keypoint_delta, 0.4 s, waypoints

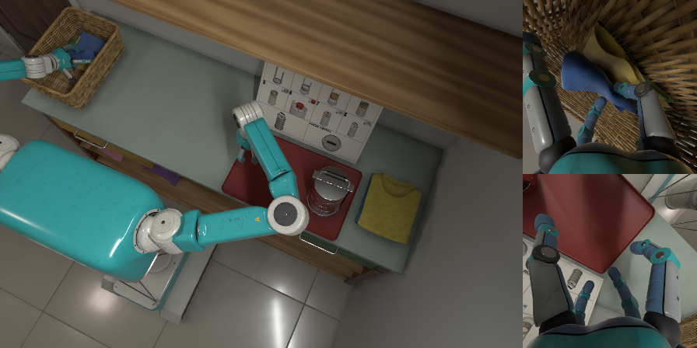R -38 1141 506, 0 100 0, -82 0 57, 79, tips 0 -87 115, 44 0 123, 0 5 122, -45 0 123. L -726 1276 962, 31 65 70, -13 76 -64, 20, tips 0 17 123, 96 0 109, 0 -16 123, -88 0 115. Base. Camera 1330, 0 94 34, 100 0 0

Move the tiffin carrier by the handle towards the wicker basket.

R500500500504500497496500502t500500501i501500501r500500500 L500482491478537451486546470t500500500i500500500m500500500r498500499
